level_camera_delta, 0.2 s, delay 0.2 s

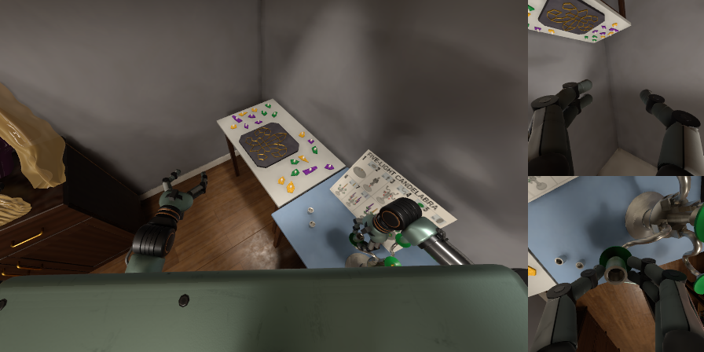R 361 686 163, -1 100 -3, 26 -2 -97, 31, tips 0 -24 146, 12 24 147, -12 23 147. L -252 506 325, 6 25 97, -98 -17 10, 68, tips 0 43 146, 12 -41 147, -12 -42 147. Base. Camera 1683, 0 84 54, 100 0 0

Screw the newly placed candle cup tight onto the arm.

R499501500500508500478t500508498i500494500m500494499 L500500500500500500501t500500500i500500500m500500500 B500500500
